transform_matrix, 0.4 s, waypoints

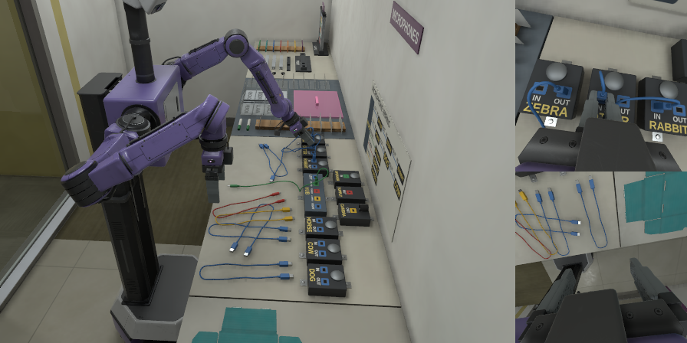R 346 -429 330, 0 0 -100, 0 -100 0, 94. L 644 319 70, 64 2 -77, -1 -100 -3, 15. Base. Camera 508 -1311 951, -5 84 -54, 100 6 0
right matrix: 1.000 0.001 0.002 0.346 0.001 -1.000 0.000 -0.429 0.002 0.000 -1.000 0.330; gripper: 0.094
left matrix: 0.767 -0.010 0.641 0.644 -0.027 -1.000 0.016 0.319 0.641 -0.030 -0.767 0.070; gripper: 0.015
base: 0.000 0.000 0.000

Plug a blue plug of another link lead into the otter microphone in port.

right matrix: 1.000 0.001 0.002 0.346 0.001 -1.000 -0.001 -0.429 0.002 0.001 -1.000 0.330
left matrix: 0.768 -0.011 0.640 0.642 -0.019 -1.000 0.006 0.320 0.640 -0.017 -0.768 0.052; gripper: 0.000
